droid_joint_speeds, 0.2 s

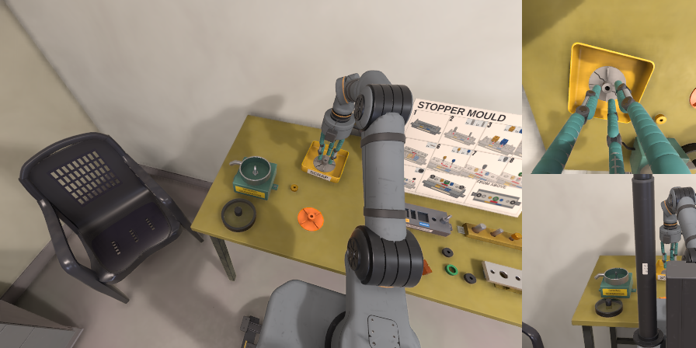R joints -4 -9 52 71 -18 67 -141, 668 121 893, 0 0 -100, -69 -73 0, 34. Torso joints 760. Base. Camera 12 190 1586, 58 18 -80, 29 -96 0

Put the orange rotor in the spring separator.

[0.06, -0.18, -0.73, 0.99, 0.11, -0.33, 0.22, 0.66, -0.001, 0.000, 0.000, 0.00]
